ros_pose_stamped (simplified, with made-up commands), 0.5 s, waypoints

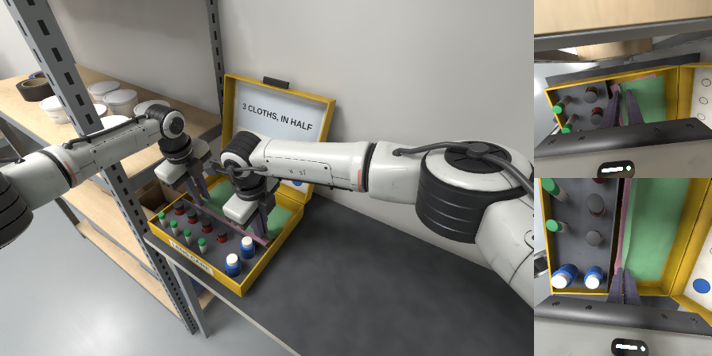R 540 39 42, 14 -9 -99, 84 -51 17, 4. L 644 209 41, 15 -9 -99, 84 -51 17, 15. Base. Head 3 41. Camera 154 4 552, 75 4 -66, 5 -100 0
right_pose: {position: {x: 0.5405, y: 0.0390, z: 0.0419}, orientation: {x: 0.869, y: 0.488, z: 0.041, w: 0.074}}
right_gripper: {position: 0.0042}
left_pose: {position: {x: 0.6439, y: 0.2086, z: 0.0410}, orientation: {x: 0.868, y: 0.488, z: 0.041, w: 0.076}}
left_gripper: {position: 0.0149}
base: {forward: 0.0000, left: 0.0000, turn_left: 0.000}
head: {pan: 0.051, tilt: 0.720}

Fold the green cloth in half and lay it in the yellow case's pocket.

right_pose: {position: {x: 0.5356, y: 0.0411, z: 0.0480}, orientation: {x: 0.869, y: 0.487, z: 0.041, w: 0.074}}
right_gripper: {position: 0.0148}
left_pose: {position: {x: 0.6393, y: 0.2117, z: 0.0478}, orientation: {x: 0.869, y: 0.488, z: 0.041, w: 0.076}}
head: {pan: 0.050, tilt: 0.720}
